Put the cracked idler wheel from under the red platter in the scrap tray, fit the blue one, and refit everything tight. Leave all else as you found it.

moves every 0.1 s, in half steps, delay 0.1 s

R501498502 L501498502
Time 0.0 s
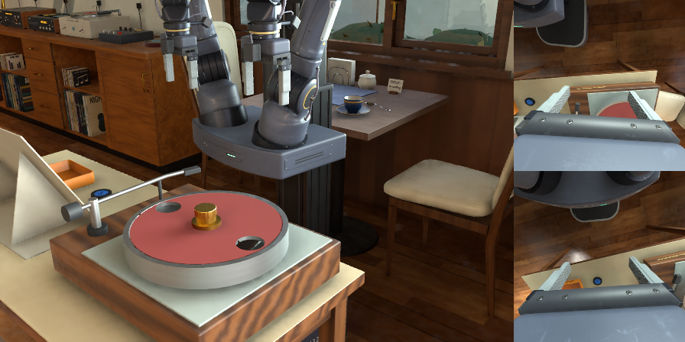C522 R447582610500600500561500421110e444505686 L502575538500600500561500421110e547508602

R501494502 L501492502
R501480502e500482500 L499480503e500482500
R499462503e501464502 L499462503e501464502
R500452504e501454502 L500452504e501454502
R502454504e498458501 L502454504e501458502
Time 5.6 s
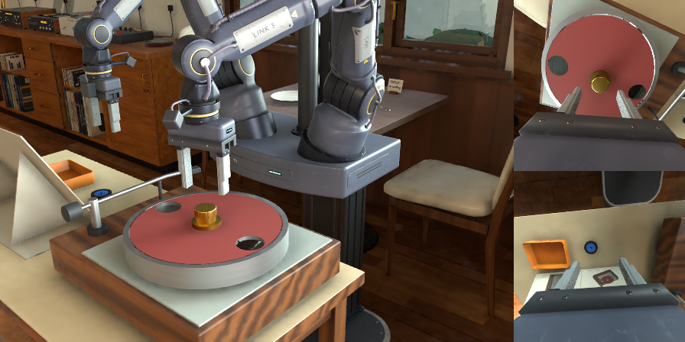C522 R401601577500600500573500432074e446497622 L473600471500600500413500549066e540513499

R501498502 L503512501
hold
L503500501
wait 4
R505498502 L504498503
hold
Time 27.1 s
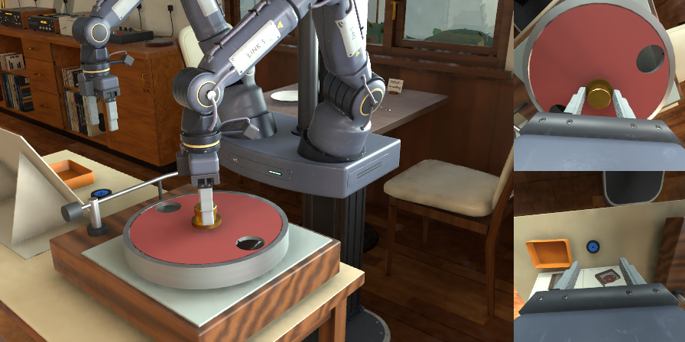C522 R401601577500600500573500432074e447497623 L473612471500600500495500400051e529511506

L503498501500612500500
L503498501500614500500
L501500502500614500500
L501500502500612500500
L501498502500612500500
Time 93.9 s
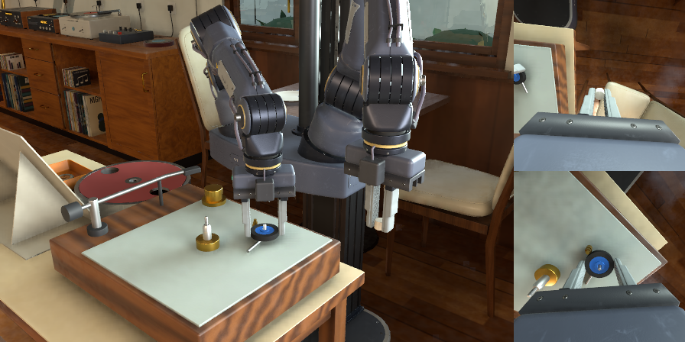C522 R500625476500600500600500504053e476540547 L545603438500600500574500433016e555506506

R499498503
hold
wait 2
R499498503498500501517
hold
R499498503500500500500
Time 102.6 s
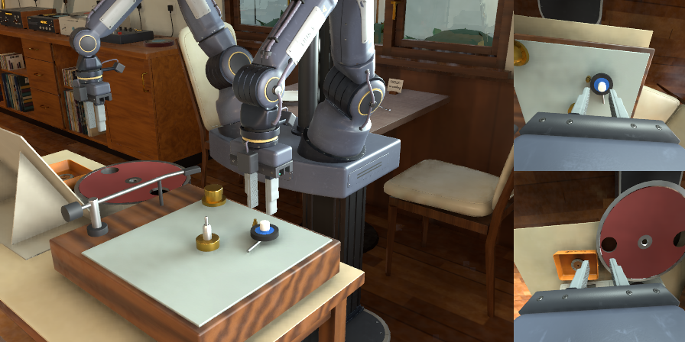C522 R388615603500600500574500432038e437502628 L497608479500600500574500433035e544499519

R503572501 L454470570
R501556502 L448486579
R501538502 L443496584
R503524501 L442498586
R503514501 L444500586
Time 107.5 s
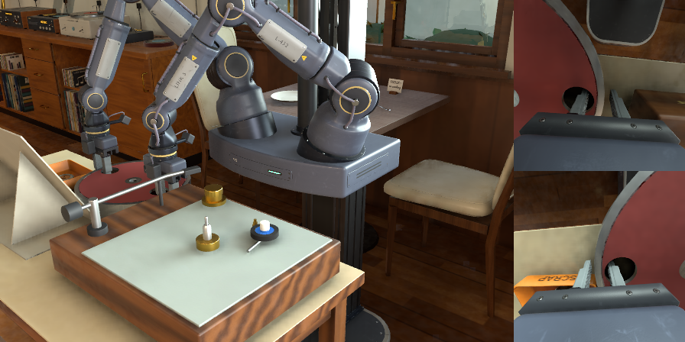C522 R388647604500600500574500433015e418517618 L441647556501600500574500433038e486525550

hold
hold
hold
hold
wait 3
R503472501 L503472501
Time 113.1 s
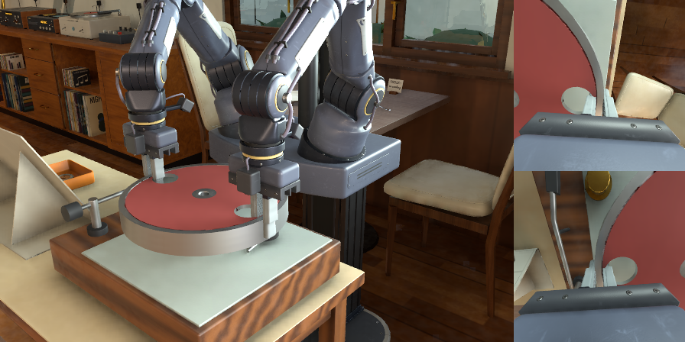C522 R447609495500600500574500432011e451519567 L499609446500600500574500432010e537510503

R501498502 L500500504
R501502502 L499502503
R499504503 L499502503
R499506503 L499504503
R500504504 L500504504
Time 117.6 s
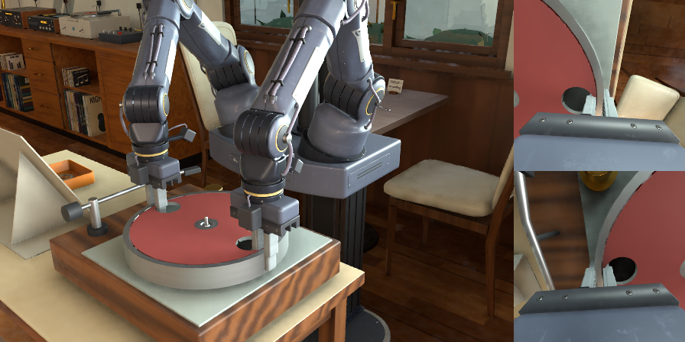C522 R446624495500600500574500432011e450525562 L499624446500600500574500432010e533516498

hold
R502500504 L502498504
hold
R502498504
R499484503498500501500 L502484504
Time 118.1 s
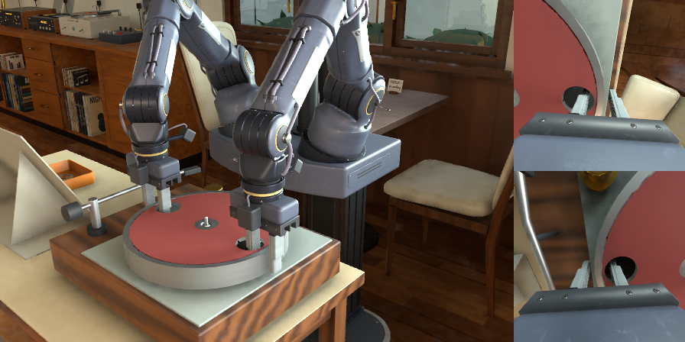C522 R447624495500600501574500432036e450525562 L499624446500600500574500432035e533516498

R499464503 L500464504500498500528
R495438513 L495440513500494500500
R490420525 L490426525500490500500
R482422545 L483430546500482500500
R476440561 L476450565500476500500
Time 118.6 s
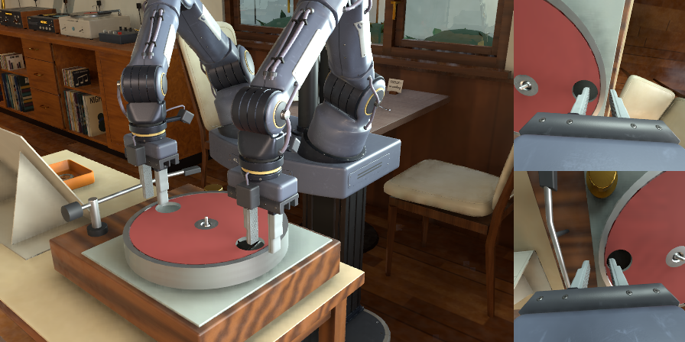C522 R445610498500600500574500432036e450516571 L498611450500600500577500437051e537509505

R467464577 L470472579500474500500
R460480587 L464488589500474500500
R459492594 L464496594500474500500
R459498594 L464496594500474500500
R458500596 L465498596500472500500
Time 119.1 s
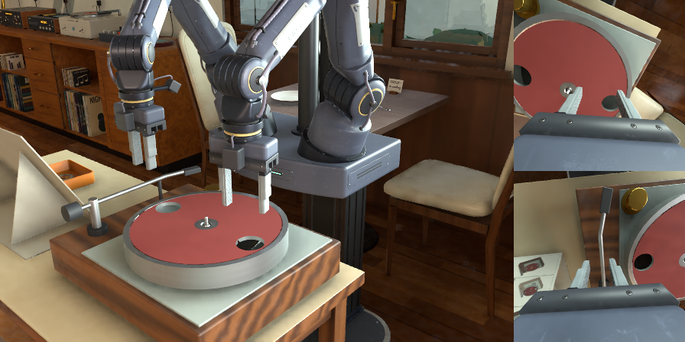C522 R436603519500600500574500432036e446506589 L489606472500600500590500457063e536501517

R461498593 L466498593500472500500
R460494591 L466498593500472500500
R462492590 L466498593502474499500
R465478582 L466498593502474499500
R469460573 L466500593501474502500
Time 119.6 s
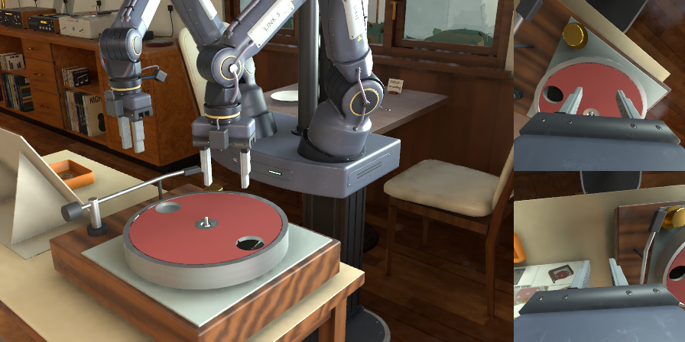C522 R425602544500600500574500432036e444500609 L480606497501600500598499481063e533498528

R483466546 L467504588501474502500
R495486518 L469508582500476500500
L476514565500480500500
L484518544501486502500
L495520525
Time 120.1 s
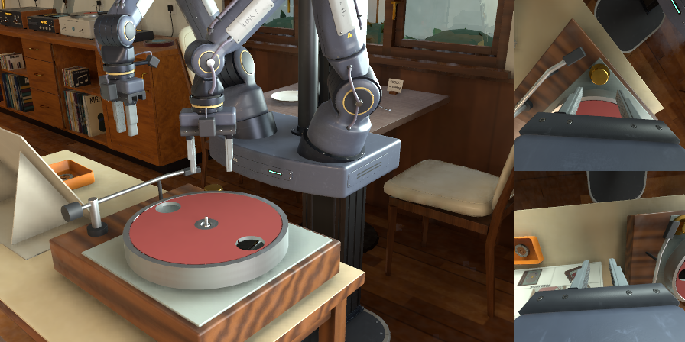C522 R421597552500600500574500432036e445498615 L472608517500600500600500503063e526497536

L500518509500498500500
L501514502
hold
hold
hold
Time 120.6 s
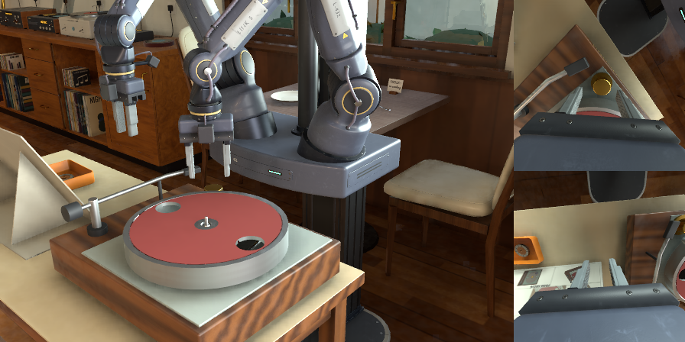C522 R421597551500600500574500432036e446498615 L471612519500600500600500505063e524498536

L503500501
hold
hold
R502498499
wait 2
R503500501
hold
L504514500
R503498501 L508532498
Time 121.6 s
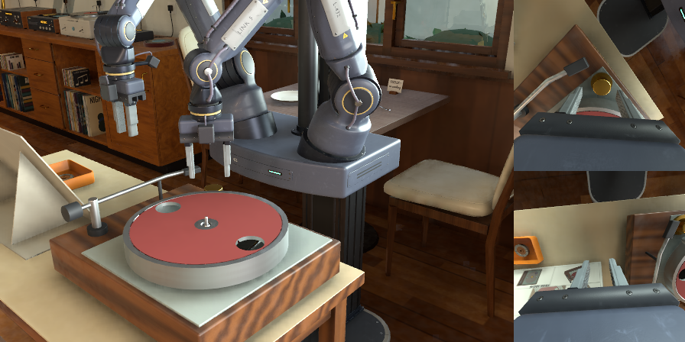C522 R422597551500600500574500432036e445498614 L471613519500600500600500505063e523498536

L510540497
L506536499
L504534500
L503530501
L503520501
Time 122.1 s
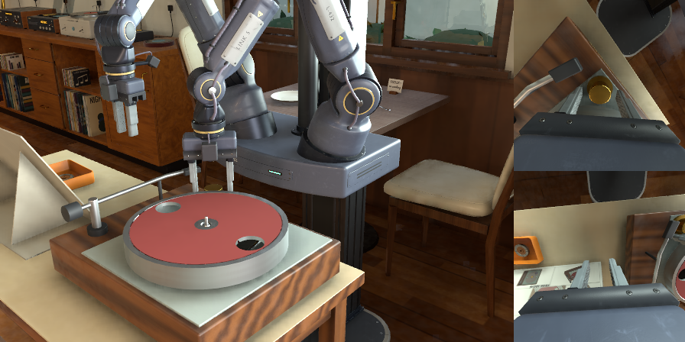C522 R422597551500600500574500432036e446498614 L472623519500600500600500505063e517502534

hold
L503500501
L503498501500500500465
hold
hold
hold
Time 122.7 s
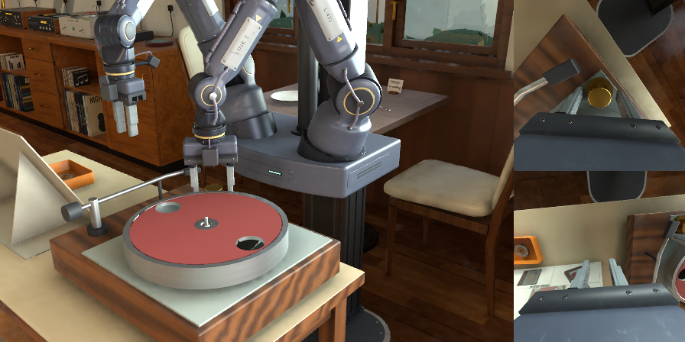C522 R422597551500600500574500432036e446498614 L472624519500600500600500505049e516502534

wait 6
L502500499
hold
hold
L502476499
L503450496500498500500
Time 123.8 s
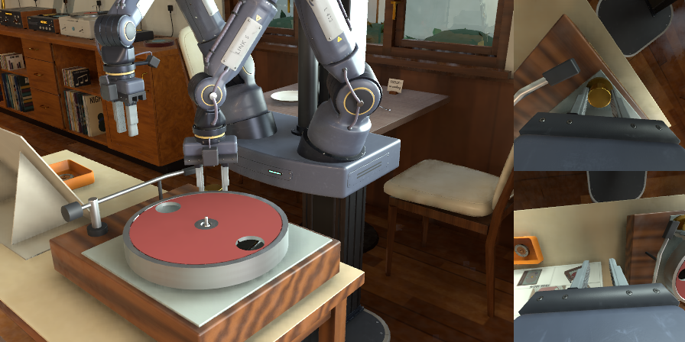C522 R422597551500600500574500432036e445498614 L473623518500600500600500505039e517502534

L502424490501484502500
L501412479500466500500
L502422459500442500500
L502442437500420500500
L502466419500408500500
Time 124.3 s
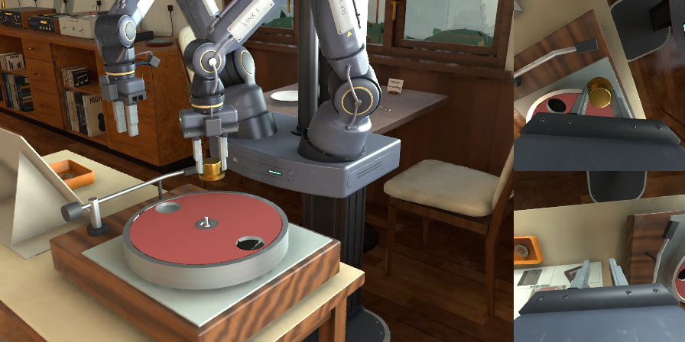C522 R422597551500600500574500432036e445498614 L473604509500600500590500545039e528497537

L501484408500404500500
L503494403500402500500
L504498400498402501500
L503500403497404499500
L503500407498408501500
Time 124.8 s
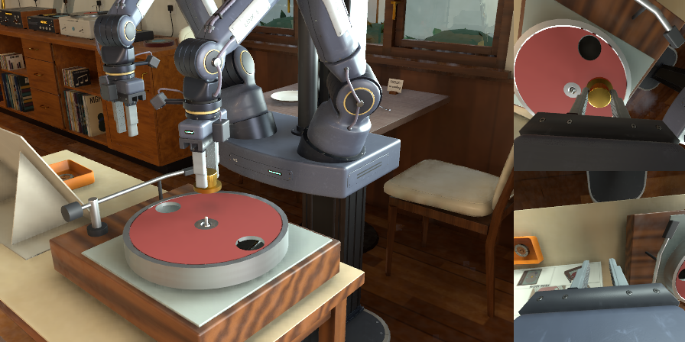C522 R422597551500600500574500432036e446498614 L473603484500600500521500598039e517502533

L504502422500422500500
L503504447500446500500
L503508470498468501500
L502510490498486501500
L502506499
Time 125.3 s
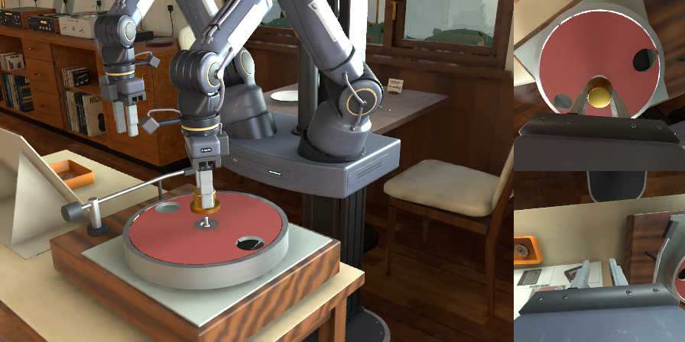C522 R422597551500600500574500432036e446498614 L473605470500600500475500597039e510508528

L501502502
L501500502
hold
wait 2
L501498502
L502502504
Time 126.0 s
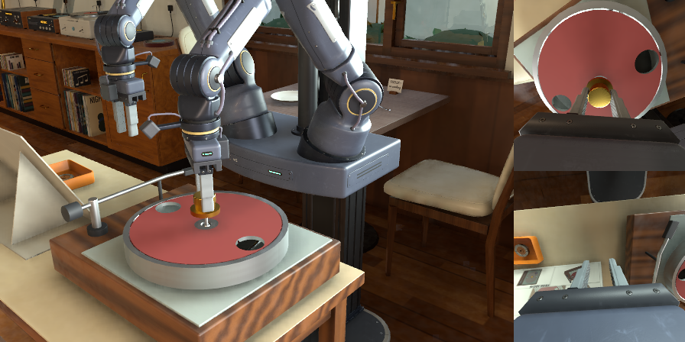C522 R422597551500600500574500432036e446498614 L473606470500600500475500597039e510508528

L503506505
L503506505
L502506504
L501506502
L501506502
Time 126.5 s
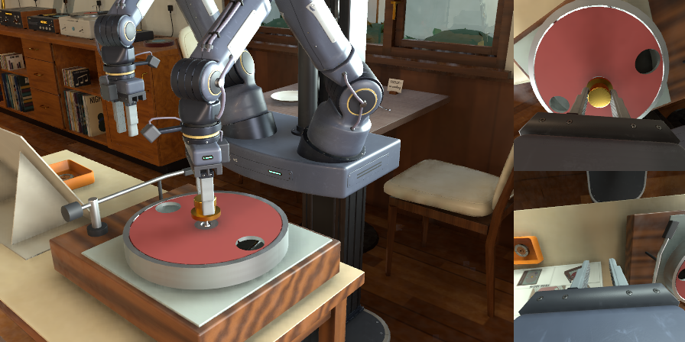C522 R422597551500600500574500432036e446498614 L473609471500600500475500597039e509509527

L503506501
L503508501
L501508502
L501508502
L501508502
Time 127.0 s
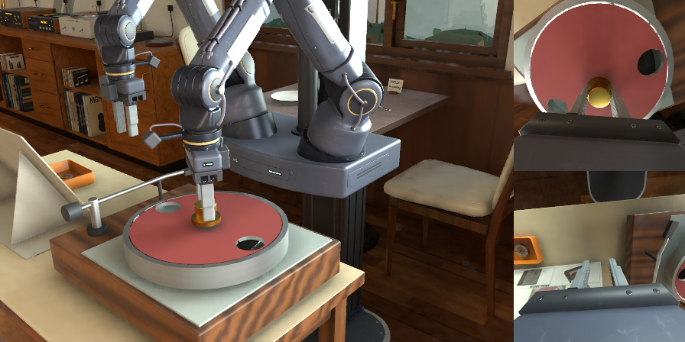C522 R422597551500600500574500432036e446498614 L473611471500600500475500597039e508510527

L501506502
L501496502
hold
hold
hold
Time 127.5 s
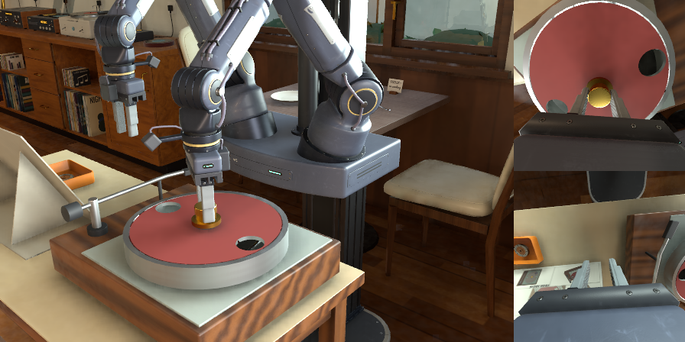C522 R422597551500600500574500432036e446498614 L473612471500600500475500597039e508510527

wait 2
L501496502500546500500
L502496504500592500500
L502498504500614500500
L502498504500614500500
L502498504500614500500
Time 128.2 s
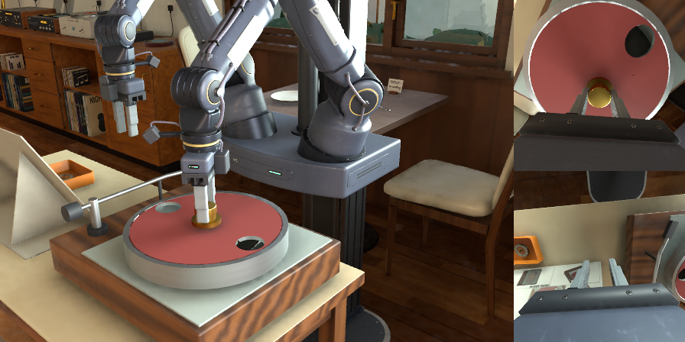C522 R422597551500600500574500432036e446498614 L473612471500600500537500593039e514508521

L502498504500614500500
L502498504501614502500
L503498505501614502500
L503498505500612500500
L503498505500612500500
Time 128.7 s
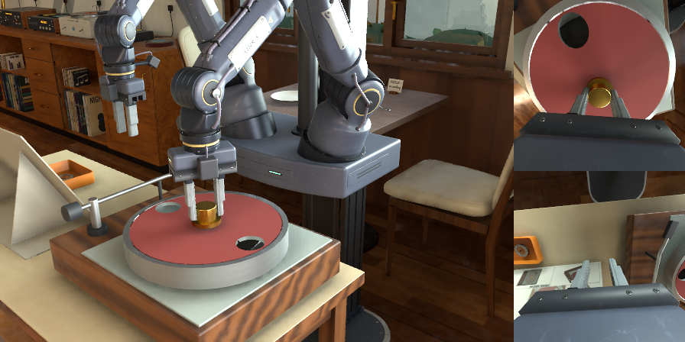C522 R422597551500600500574500432036e446498615 L473612470500600500599500516039e521508514

L503498505502616499500
L503498505502614499500
L504498504502612499500
L504498504502612499500
L504498504502612499500
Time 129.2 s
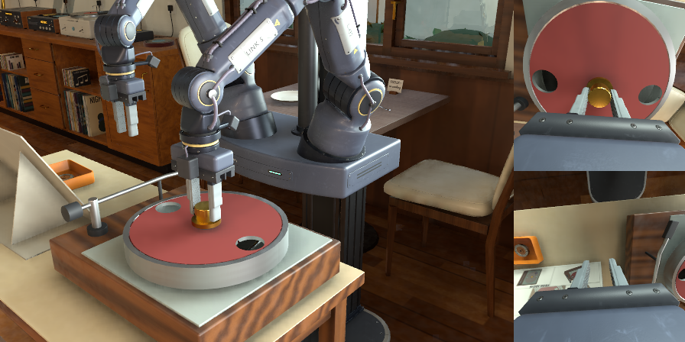C522 R422597551500600500574500432036e446498615 L473612470500600500563500422039e528510508

L504498504502614499500
L504498504502614499500
L506498504500614500500
L506498504500614500500
L506500504499614498500
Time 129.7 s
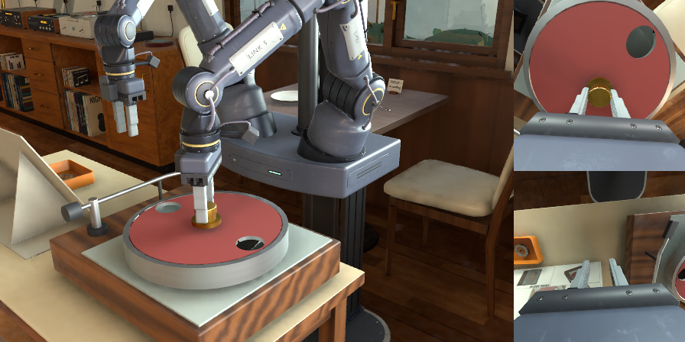C522 R422597551500600500574500432036e446498615 L473612471499600500464500407039e533512502

L505500502499612498500
L505500502499614498500
L505500502500614500500
L505500502500614500500
L503500501500614500500
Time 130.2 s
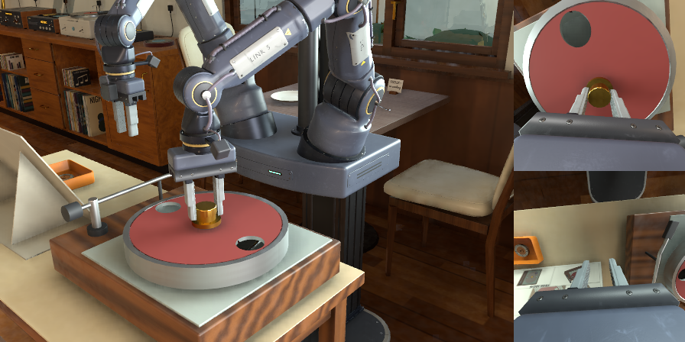C522 R422597551500600500574500432036e446498614 L473612471500600500401500484039e538516496

L503502501500606500512
L503502501500576500500
L503502501500538500500
L503502501500514500500
hold
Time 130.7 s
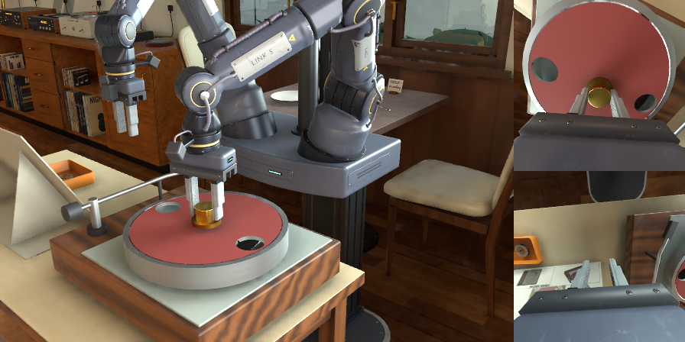C522 R422597551500600500574500432036e446498614 L473612471500600500413500549046e540519494

hold
hold
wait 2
L501498502500454500500
L501498502500408500500
L501498502500388500500
